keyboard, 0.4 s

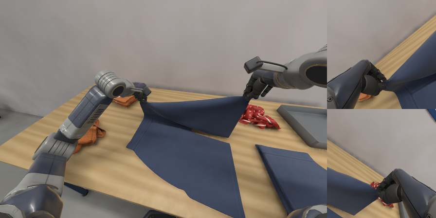R 311 222 338, 7 97 24, 28 -26 93, 0, tips 16 38 125, 22 52 126, 4 50 126, -12 47 122, -27 49 110. L -101 330 459, 7 97 25, -28 26 -93, 0, tips 13 -36 125, 21 -51 126, 1 -51 126, -12 -47 122, -28 -49 110. Base. Head 0 40. Camera 1302, 0 65 76, 100 0 0

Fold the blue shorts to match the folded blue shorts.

R> a1 w6 q1 L> a1 w5 q1 B -3 1 -0.2
